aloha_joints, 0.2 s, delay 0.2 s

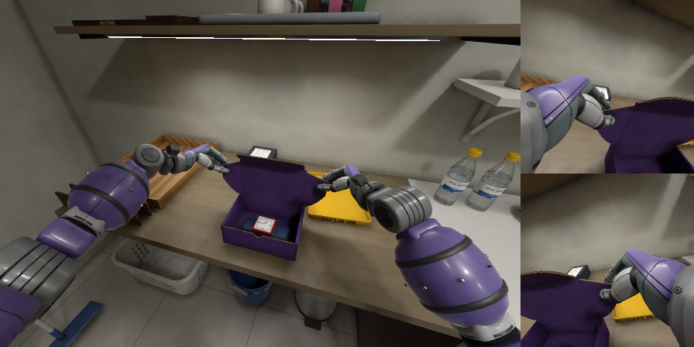R joints 28 33 -12 112 24 -52 71, 560 -194 177, 52 60 -62, 83 -52 20, 4, tips 15 37 125, 21 56 126, 4 56 125, -13 56 122. L joints 67 26 -41 57 96 -44 3, 655 82 177, 3 -79 -61, -97 12 -19, 2, tips 15 -37 125, 21 -55 126, 4 -54 126, -13 -54 122. Torso joints 527. Base. Camera 106 -3 531, 82 -3 -57, -4 -100 0
[1.164, 0.456, -0.723, 1.001, 1.668, -0.768, 0.056, 0.02, 0.015, -0.037, 0.125, 0.021, -0.055, 0.126, 0.004, -0.054, 0.126, -0.013, -0.054, 0.122, 0.484, 0.574, -0.201, 1.960, 0.415, -0.913, 1.238, 0.04, 0.015, 0.037, 0.125, 0.021, 0.056, 0.126, 0.004, 0.056, 0.125, -0.013, 0.056, 0.122, 0.527, 0.000, 0.000, 0.000]

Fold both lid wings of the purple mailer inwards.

[1.151, 0.475, -0.735, 1.044, 1.638, -0.734, 0.112, 0.00, 0.017, -0.056, 0.117, 0.021, -0.043, 0.122, 0.004, -0.048, 0.123, -0.013, -0.050, 0.122, 0.480, 0.558, -0.196, 1.970, 0.391, -0.935, 1.257, 0.00, 0.016, 0.052, 0.119, 0.020, 0.048, 0.122, 0.005, 0.051, 0.123, -0.012, 0.051, 0.121, 0.527, 0.000, 0.000, 0.000]
